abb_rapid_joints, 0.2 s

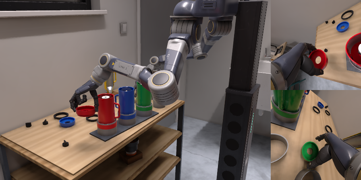R joints 42 54 -89 58 92 -50 -61, 551 -161 68, 0 0 -100, 43 90 0, 96, tips 15 -12 123, 23 104 125, 6 106 125, -10 40 66, -21 40 60. L joints 96 57 -92 105 31 -70 38, 424 463 202, -5 8 -100, -87 -49 1, 79, tips 15 -1 124, 24 -95 125, 6 -95 125, -10 -42 56, -22 -42 51. Torso joints 669. Base. Camera -345 1141 615, 56 -77 -31, -81 -59 -1
T_ROB_R: MoveAbsJ [41.9,54.4,-88.6,57.7,91.7,-49.6,-60.9], vmax, fine, tool0;
T_ROB_R: g_MoveTo 96.0;
T_ROB_R: Set_thumb [14.8,-12.1,122.9];
T_ROB_R: Set_index [23.4,104.1,124.9];
T_ROB_R: Set_middle [6.4,106.2,125.5];
T_ROB_R: Set_ring [-9.9,40.1,66.3];
T_ROB_R: Set_little [-21.4,39.5,59.7];
T_ROB_L: MoveAbsJ [96.0,57.3,-92.1,104.9,31.0,-70.0,38.4], vmax, fine, tool0;
T_ROB_L: g_MoveTo 79.1;
T_ROB_L: Set_thumb [14.8,-0.8,124.4];
T_ROB_L: Set_index [24.1,-94.6,125.1];
T_ROB_L: Set_middle [5.8,-95.2,125.3];
T_ROB_L: Set_ring [-10.4,-42.2,56.4];
T_ROB_L: Set_little [-21.8,-41.6,51.2];
Set_torso [669.3];
Set_base [0.0,0.0,0.0];

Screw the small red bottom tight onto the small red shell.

T_ROB_R: Set_thumb [14.8,-12.1,123.2];
T_ROB_R: Set_index [23.5,106.2,124.7];
T_ROB_R: Set_middle [6.3,106.4,125.5];
T_ROB_R: Set_ring [-10.2,40.1,66.4];
T_ROB_R: Set_little [-20.9,39.1,59.5];
T_ROB_L: MoveAbsJ [87.3,58.0,-87.1,110.7,26.9,-85.7,51.5], vmax, fine, tool0;
T_ROB_L: g_MoveTo 64.1;
T_ROB_L: Set_thumb [18.1,-50.1,115.2];
T_ROB_L: Set_index [21.6,-66.4,124.1];
T_ROB_L: Set_middle [6.1,-71.6,122.5];
T_ROB_L: Set_ring [-10.2,-42.1,56.4];
T_ROB_L: Set_little [-21.1,-40.8,52.0];
